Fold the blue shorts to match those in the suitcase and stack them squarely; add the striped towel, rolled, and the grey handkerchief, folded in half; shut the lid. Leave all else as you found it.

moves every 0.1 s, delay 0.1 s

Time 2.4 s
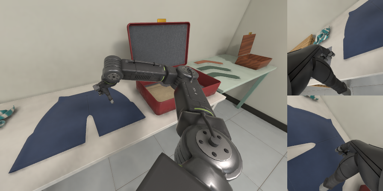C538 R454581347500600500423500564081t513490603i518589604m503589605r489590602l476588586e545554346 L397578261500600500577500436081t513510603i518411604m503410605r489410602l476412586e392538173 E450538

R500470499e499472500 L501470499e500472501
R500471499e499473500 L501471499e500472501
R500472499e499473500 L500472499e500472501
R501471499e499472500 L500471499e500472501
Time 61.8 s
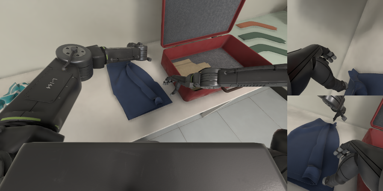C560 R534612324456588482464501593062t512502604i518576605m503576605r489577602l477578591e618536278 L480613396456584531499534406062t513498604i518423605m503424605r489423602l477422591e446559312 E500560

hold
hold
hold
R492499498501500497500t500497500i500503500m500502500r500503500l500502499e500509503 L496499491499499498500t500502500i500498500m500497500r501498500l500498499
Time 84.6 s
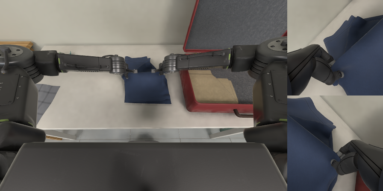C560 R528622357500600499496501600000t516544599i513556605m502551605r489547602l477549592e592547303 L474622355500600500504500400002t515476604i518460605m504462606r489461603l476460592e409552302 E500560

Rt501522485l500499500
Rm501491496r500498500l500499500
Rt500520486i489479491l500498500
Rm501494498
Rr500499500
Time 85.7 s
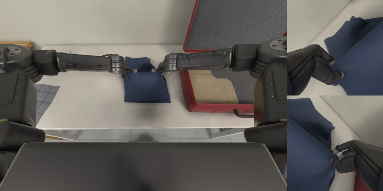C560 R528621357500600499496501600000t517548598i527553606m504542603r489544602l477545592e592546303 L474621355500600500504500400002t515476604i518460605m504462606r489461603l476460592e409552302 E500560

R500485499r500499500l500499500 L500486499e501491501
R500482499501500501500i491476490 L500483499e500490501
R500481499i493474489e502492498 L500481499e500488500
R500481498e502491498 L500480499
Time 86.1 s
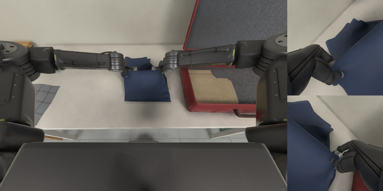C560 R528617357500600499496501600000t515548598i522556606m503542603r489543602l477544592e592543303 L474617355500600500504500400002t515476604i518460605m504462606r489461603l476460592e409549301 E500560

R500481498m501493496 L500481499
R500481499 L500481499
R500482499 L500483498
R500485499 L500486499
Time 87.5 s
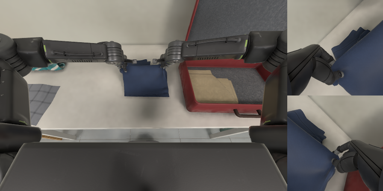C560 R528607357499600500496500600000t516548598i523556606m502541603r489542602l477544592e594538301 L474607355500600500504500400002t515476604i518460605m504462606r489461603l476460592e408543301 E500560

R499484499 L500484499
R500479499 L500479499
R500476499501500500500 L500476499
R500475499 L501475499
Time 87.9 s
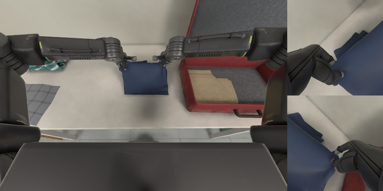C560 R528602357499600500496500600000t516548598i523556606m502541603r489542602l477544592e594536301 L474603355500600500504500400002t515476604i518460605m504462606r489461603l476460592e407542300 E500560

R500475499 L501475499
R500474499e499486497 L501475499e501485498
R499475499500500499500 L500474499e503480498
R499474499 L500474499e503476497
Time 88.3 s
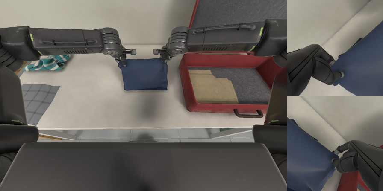C560 R528594357499600501496499600000t516548598i523556606m502541603r489542602l477544592e595533300 L475595355500600500504500400002t515476604i518460605m504462606r489461603l476460592e407538300 E500560

R499474499 L500474499e503478497
R500475499 L500475499e502483497
R500476499 L500476499e503484497
R500479499 L500478499e503484497
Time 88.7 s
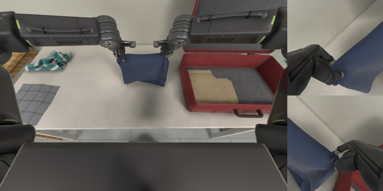C560 R527587357500600500496500600000t516548598i523556606m502541603r489542602l477544592e595528299 L475587355500600500504500400002t515476604i518460605m504462606r489461603l476460592e407531298 E500560

R500482499 L500482499e503485497
R500487499 L500486499e503486497
R500492499
hold
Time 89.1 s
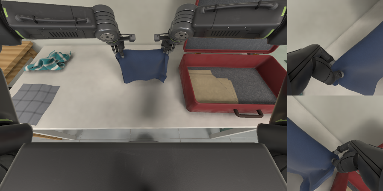C560 R527582357500600500496500600000t516548598i523556606m502541603r489542602l477544592e595525298 L475582355500600500504500400002t515476604i518460605m504461606r489461603l476460592e408526297 E500560

hold
hold
hold
hold
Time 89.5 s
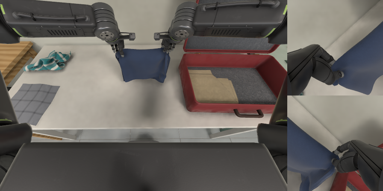C560 R527581357500600500496500600000t516548598i523556606m502541603r489542602l477544592e595525297 L475581355500600500504500400002t515476604i518460605m504461606r489461603l476460592e408525297 E500560

hold
hold
hold
hold
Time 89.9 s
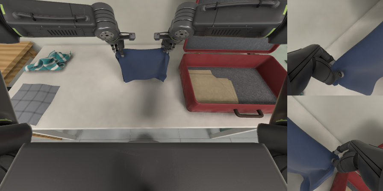C560 R527581357500600500496500600000t516548598i523556606m502541603r489542602l477544592e595525297 L475581355500600500504500400002t515476604i518460605m504461606r489461603l476460592e408525297 E500560

hold
hold
hold
hold
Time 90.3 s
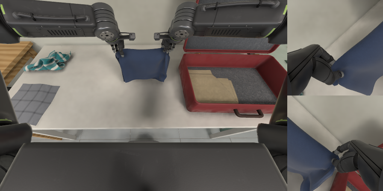C560 R527581357500600500496500600000t516548598i523556606m502541603r489542602l477544592e595525297 L475581355500600500504500400002t515475604i518460605m504461606r489461603l476460592e408525297 E500560

hold
hold
hold
hold
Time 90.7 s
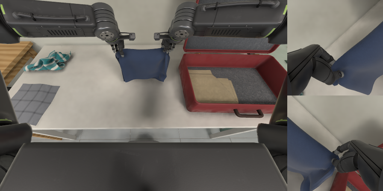C560 R527581357500600500496500600000t516548598i523556606m502541603r489542602l477544592e595525297 L475581355500600500504500400002t515475604i518460605m504461606r489461603l476460592e408525297 E500560

hold
hold
hold
R500497499 L500497499
R500493499e499495501 L500493499e501494501
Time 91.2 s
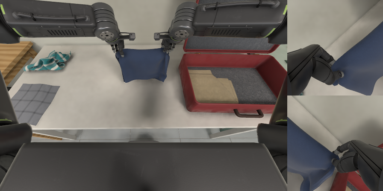C560 R527581357500600500496500600000t516548598i523556606m502541603r489542602l477544592e595525297 L475581355500600500504500400002t515475604i518460605m504461606r489461603l476460592e408525297 E500560

R500487499e499488501 L500487499e501487501
R500480498e499481501 L500480498e501480501
R500474498e499476501 L500474498e501476501
R500468498e499472500 L500468498e501472500
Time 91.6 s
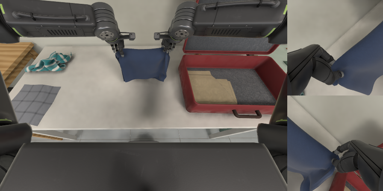C560 R527581357500600500496500600000t516548598i523556606m502541603r489542602l477544592e595525297 L475581355500600500504500400002t515475604i518460605m504461606r489461603l476460592e408524297 E500560

R500465499e499471500 L500465499e501471500
R500467499e499471500 L500467499e501471500
R500469499e499473501 L500469499e501472501
R500470499e499472501 L500470499e501472501
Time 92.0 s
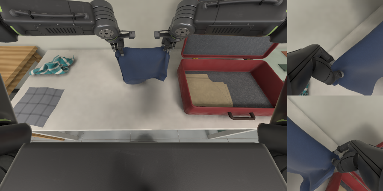C560 R527579357500600500496500600000t516548598i523556606m502541603r489542602l477544592e595524297 L475579355500600500504500400002t515475604i518460605m504461606r489461603l476460592e408524296 E500560

R500470499e499472501 L500470499e501472501
R500470499e499472501 L500470499e501472501
R500471498e499472501 L500471498e501473501
R500471498e499472501 L500471498e501472501
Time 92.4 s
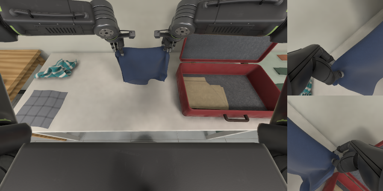C560 R527579357500600500496500600000t516548598i523556606m502541603r489542602l477544592e595524297 L475579355500600500504500400002t515475604i518460605m504461606r489461603l476460592e408524296 E500560

R500471498e499472501 L500470498e501472501
R500470499e499472501 L500470499e501472501
R500470499e499472501 L500470499e501472501
R500471499e499472501 L500471499e501472501
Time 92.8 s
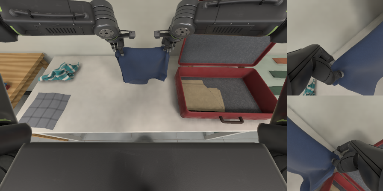C560 R527579357500600500496500600000t516548598i523556606m502541603r489542602l477544592e595524297 L475579355500600500504500400002t515475604i518460605m504461606r489461603l476460592e408524296 E500560

R500471499e499472501 L500470499e501472501
R500471498e499472501 L500471498e501472501
R500470498e499472501 L500470498e501472501
R500470498e499472501 L499470498e501472501
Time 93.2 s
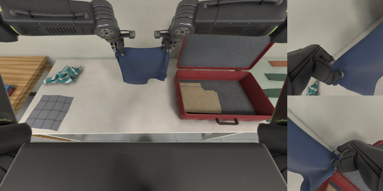C560 R527579357500600500496500600000t516548598i523556606m502541603r489542602l477544592e595524297 L475579355500600500504500400002t515475604i518460605m504461606r489461603l476460592e408524296 E500560

R500471499e499473501 L499471499e501472501
R500475499e499474502 L500475499e501474502
R500481499e499479502 L500481499e502479502
R500488498e498486502 L500488498
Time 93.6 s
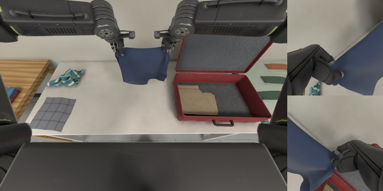C560 R527580357500600500496500600000t516548598i523556606m502541603r489542602l477544592e595525297 L475580355500600500504500400002t515475604i518460605m504461606r489461603l476460592e408524296 E500560

hold
hold
hold
hold
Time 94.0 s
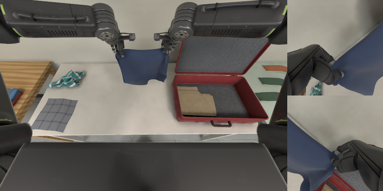C560 R527581357500600500496500600000t516548598i523556606m502541603r489542602l477544592e595525297 L475581355500600500504500400002t515475604i518460605m504461606r489461603l476460592e408524297 E500560

hold
hold
hold
hold
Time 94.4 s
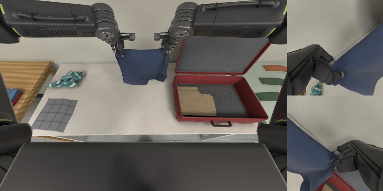C560 R527581357500600500496500600000t516548598i523556606m502541603r489542602l477544592e595525297 L475581355500600500504500400002t515475604i518460605m504461606r489461603l476460592e408524296 E500560

hold
hold
hold
B500496500
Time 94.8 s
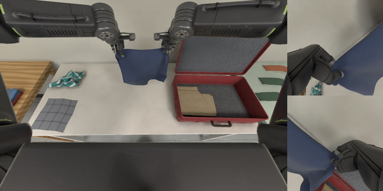C560 R527581357500600500496500600000t516548598i523556606m502541603r489542602l477544592e595525297 L475581355500600500504500400002t515475604i518460605m504461606r489461603l476460592e408524296 E500560

B500488500
B500480500
B500472500
R506499499 B501464500
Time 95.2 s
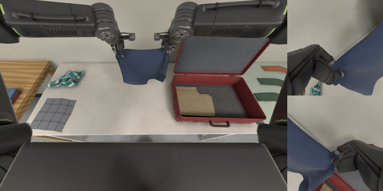C560 R528581357501600500496500600000t516548598i523556606m502541603r489542602l477544592e597525297 L475581355501600500504500400002t515475604i518460605m504461606r489461603l476460592e410524297 E500560

B501457500
B501452500
B501447501
B501442501
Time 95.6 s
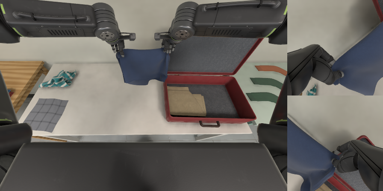C560 R528581357500600500496500600000t516548598i523556606m502541603r489542602l477544592e595525297 L475581355500600500504500400002t515475604i518460605m504461606r489461603l476460592e409524297 E500560

B500439500
B500437500
B501436501
B501436501
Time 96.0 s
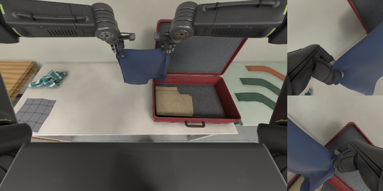C560 R527581357500600500496500600000t516548598i523556606m502541603r489542602l477544592e595525297 L475581355500600500504500400002t515475604i518460605m504461606r489461603l476460592e409524296 E500560

B501437500
B501439500
B501443500
B500447500
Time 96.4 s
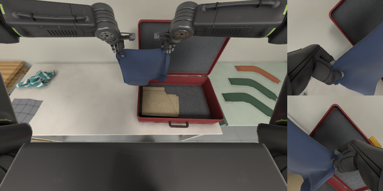C560 R527581357500600500496500600000t516548598i523556606m502541603r489542602l477544592e594525297 L474581355500600500504500400002t515475604i518460605m504461606r489461603l476460592e408524296 E500560

B500452500
B501459501
B501466501
B500473500
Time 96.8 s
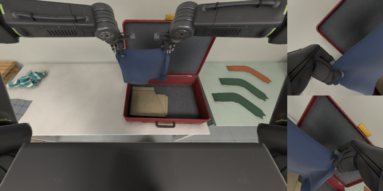C560 R527581357500600500496500600000t516548598i523556606m502541603r489542602l477544592e593525297 L474581355500600500504500400002t515475604i518460605m504461606r489461603l476460592e407524297 E500560

B500481500
B500489500
hold
hold
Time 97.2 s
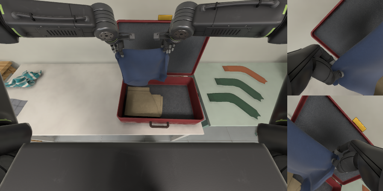C560 R527581357500600500496500600000t516548598i523556606m502541603r489542602l477544592e593525297 L474581355500600500504500400002t515475604i518460605m504461606r489461603l476460592e407524296 E500560

hold
hold
hold
hold
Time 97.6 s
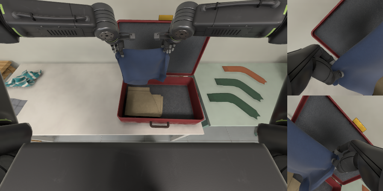C560 R528581357500600500496500600000t516548598i523556606m502541603r489542602l477544592e595525297 L475581355500600500504500400002t515475604i518460605m504461606r489461603l476460592e409524297 E500560

hold
hold
hold
hold
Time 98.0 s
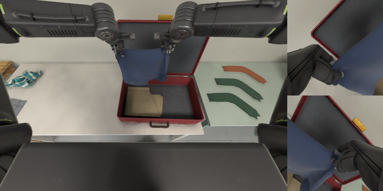C560 R527581357500600500496500600000t516548598i523556606m502541603r489542602l477544592e595525297 L475581355500600500504500400002t515475604i518460605m504461606r489461603l476460592e408524296 E500560

hold
hold
hold
hold
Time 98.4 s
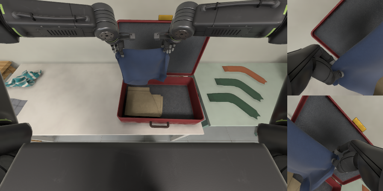C560 R527581357500600500496500600000t516548598i523556606m502541603r489542602l477544592e595525297 L475581355500600500504500400002t515475604i518460605m504461606r489461603l476460592e408524296 E500560

hold
hold
hold
hold
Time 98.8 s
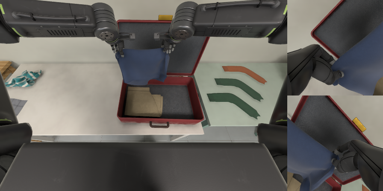C560 R527581357500600500496500600000t516548598i523556606m502541603r489542602l477544592e595525297 L475581355500600500504500400002t515475604i518460605m504461606r489461603l476460592e408524296 E500560

hold
hold
hold
hold
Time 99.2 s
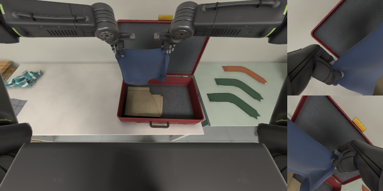C560 R527581357500600500496500600000t516548598i523556606m502541603r489542602l477544592e595525297 L475581355500600500504500400002t515475604i518460605m504461606r489461603l476460592e408524296 E500560

R500502503 L500501503
R501505507 L500504508
R501509513500501500500 L501509515500501500500
R502512518 L501512520
R502515520500502500500 L501515523
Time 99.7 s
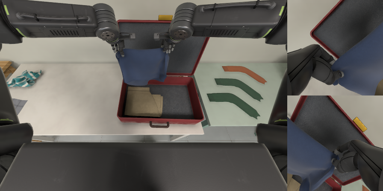C560 R528582359500600500496500600000t516548598i523556606m502541603r489542602l477544592e594526298 L475582358500600500504500400002t515475604i518460605m504461606r489461603l476460592e409525298 E500560

R501516520 L501516523501501500500
R501517519 L501516522501502500500
R501517518501501500500 L501517521
R501518517 L501518519
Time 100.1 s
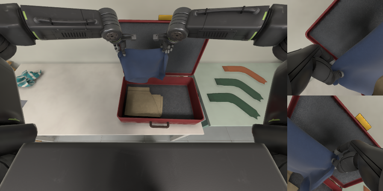C560 R528588366500600500498500600000t516548598i523556606m502541603r489542602l477544592e591529301 L475588365500600500502500400002t515475604i518460605m504461606r489461603l476460592e412529300 E500560

R502519516501502500500 L501518519500501500500
R502520515e489511508 L501519518500502500500e513511509
R501520515 L501519517
R501520513501502500500 L501520515501502500500
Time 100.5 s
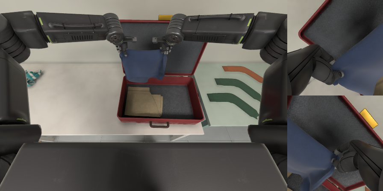C560 R528594372500600500500500600000t516548598i523556606m502541603r489542602l477544592e588533303 L475594372500600499501499400002t515475604i518460605m504461606r489461603l476460592e416533303 E500560

R501521512 L500521514502501500500
R501521511502502501500 L501522513503501500500
R501523511503501500500 L500523513504501500500
R501524510504501500500 L501524512504501499500
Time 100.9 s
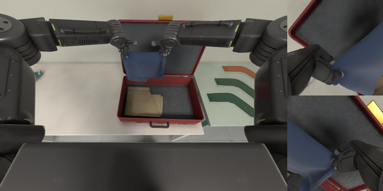C560 R529601377500600501501499600000t516548598i523556606m502541603r489542602l477544592e585537305 L476601377500600500499500400002t515475604i518460605m504461606r489461603l476460592e419537305 E500560

R501525509505501500500 L501525512504501500500
R501526507504501500500e492517505 L501526510504501500500
R501526506504501500500e491516505 L500526508505501500500
R500527504505501500500e492516504 L500526505505501499500t503463480
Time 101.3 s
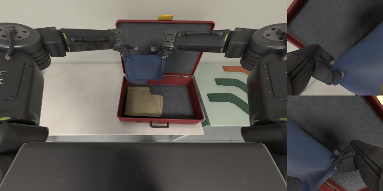C560 R529609380500600505502495600000t516548598i523556606m502541603r489542602l477544592e583542307 L476609382500600504498504400002t515475604i518460605m504461606r489461603l476460592e421543307 E500560

R500526501505501500500 L500526501505501499500
R499525495506501500500 L500525496506501499500
R500525490507500500500 L500525490507500500500e500516500
R499525485507500500500 L499525485507500500500
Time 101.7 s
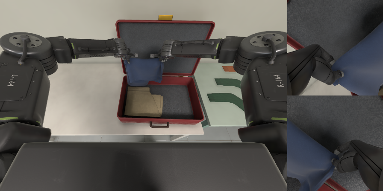C560 R529618381500600510504490599000t516548598i523556606m502541603r489542602l477544592e582547308 L476618383500600510496510401002t516475604i518460605m504461606r489461603l476460592e422549307 E500560

R499524482507500500500 L499523483507500500500
R499523481507500500500 L499523481506500499500
R499522480506500500500 L499522480506500499500
R499521479505500500500 L499522479506500499500
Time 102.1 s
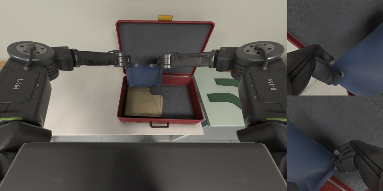C560 R529627377501599517504483598000t516548598i523556606m502541603r489542602l477544592e584554307 L476626379500599517497517402002t516475604i518460605m504461606r489461603l476460592e420554306 E500560

R499520478505500500500 L499521478505500500500
R499519477505500500500e503515497 L499519477505500500500e494516495
R499518476505500500500e503514497 L499518476505500500500e494514495
R499517476505500500500 L499517475504500500500
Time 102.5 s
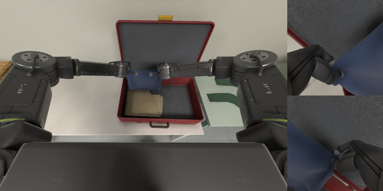C560 R528633371501597523504477597000t516548598i523556606m502541603r489542602l477544592e586559305 L475633373501597523497523403002t516475604i518460605m504461606r489461603l476460592e417560305 E500560

R499516475 L499515475504500499500
R499514474503500500500 L499514474503500499500
R499513474503500500500 L499513474503500500500
R499512475503500500500 L499512475503500500500
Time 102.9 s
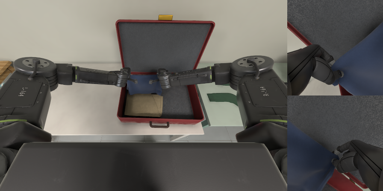C560 R528638364501596527504473596000t516548598i523556606m502541603r489542602l477544592e587563304 L475638366501596527497527404002t516475604i518460605m504461606r489461603l476460592e414564303 E500560

R499510477503500500500e501509497 L499509477503500500500
R500507481 L499507481
R500505485 L499505485i496524486
R500503490 L500503490501500500500
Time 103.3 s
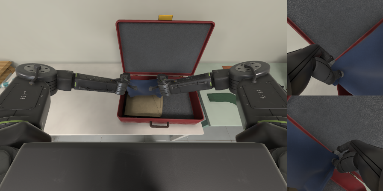C560 R528642357501595530504470595000t516548598i523556606m502541603r489542602l477544592e588566303 L475642359501595530497530405001t516475604i518460605m504461606r489461603l476460592e412568301 E500560

hold
hold
hold
hold
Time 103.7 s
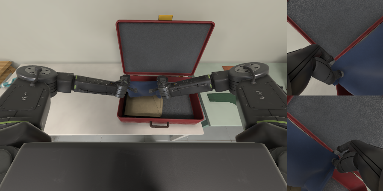C560 R528643354501595530504470595000t516548598i523556606m502541603r489542602l477544592e589567302 L475643356501595531497531405001t516475604i518460605m504461606r489461603l476460592e412569300 E500560

hold
R500499499501500500500
R500499498 L500500498
R500501495 L499502495
R499504491501500500500 L499504491e501502500
R499507486 L499507486501500500500e500503499
R498510483502500499500 L499510483
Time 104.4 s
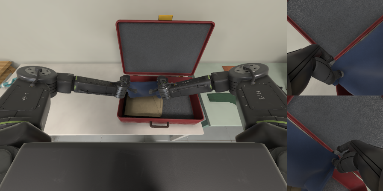C560 R528643354501595531504469595000t516548598i523556606m502541603r489542602l477544592e589568302 L475643355501595531497531405001t516475604i518460605m504461606r489461603l476460592e412569300 E500560

R499511481 L499511482502500500500
R499512481502500500500 L498512481
R499512482 L498512481
R499513482502500500500 L499513481501500499500
